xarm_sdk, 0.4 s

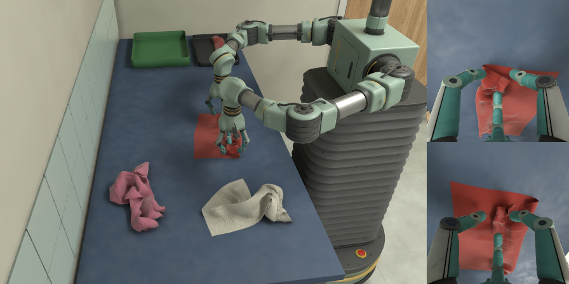R 536 -104 36, 0 0 -100, -87 50 0, 48, tips 0 -32 147, 28 16 146, -28 16 146. L 537 120 37, 0 0 -100, 87 49 0, 49, tips 0 32 147, 28 -16 146, -28 -16 146. Base. Camera 749 1170 874, -11 -79 -61, -99 14 0
right.set_servo_cartesian([536.3, -104.4, 36.3, 179.9, 0.3, -119.7])
right.set_gripper_position(289)
right.move_thumb(0.0, -32.5, 146.5)
right.move_index(27.7, 16.3, 146.4)
right.move_middle(-27.6, 16.3, 146.3)
left.set_servo_cartesian([537.0, 120.3, 37.3, -179.9, 0.0, 119.3])
left.set_gripper_position(292)
left.move_thumb(0.0, 32.4, 146.6)
left.move_index(27.6, -16.3, 146.3)
left.move_middle(-28.2, -16.5, 146.2)
base.move(0.0, 0.0, 0.0)

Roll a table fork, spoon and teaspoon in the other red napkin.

right.set_servo_cartesian([564.8, -110.1, 60.5, 179.9, 0.2, -119.8])
right.set_gripper_position(290)
right.move_thumb(0.0, -33.0, 146.1)
right.move_index(27.6, 16.3, 146.3)
right.move_middle(-28.3, 16.2, 146.3)
left.set_servo_cartesian([568.7, 122.6, 61.5, -179.9, 0.0, 119.4])
left.set_gripper_position(291)
left.move_thumb(0.0, 33.2, 146.1)
left.move_index(27.4, -16.4, 146.3)
left.move_middle(-28.0, -16.5, 146.2)
base.move(0.1, 0.3, 0.0)
